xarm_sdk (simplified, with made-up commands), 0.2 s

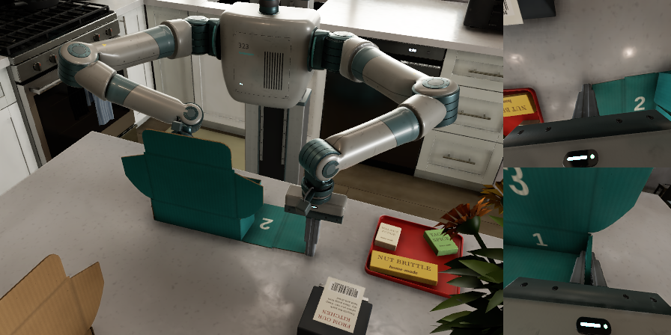R 649 -118 31, 82 -2 -57, -2 -100 0, 9. L 668 288 14, 0 0 -100, -2 -100 0, 0. Base. Camera 1457 384 808, -78 -24 -58, -30 95 1
right.set_servo_cartesian([649.0, -117.6, 31.2, -179.9, -55.4, -1.2])
right.set_gripper_position(62)
left.set_servo_cartesian([668.0, 287.9, 14.0, -179.8, -0.1, -1.0])
left.set_gripper_position(0)
base.move(0.0, 0.0, 0.0)

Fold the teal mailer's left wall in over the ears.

right.set_servo_cartesian([647.9, -117.2, 20.2, -179.6, -56.0, -1.4])
right.set_gripper_position(56)
left.set_servo_cartesian([668.2, 282.2, 32.0, -183.2, 0.1, -1.0])
base.move(-0.2, 0.1, 0.0)
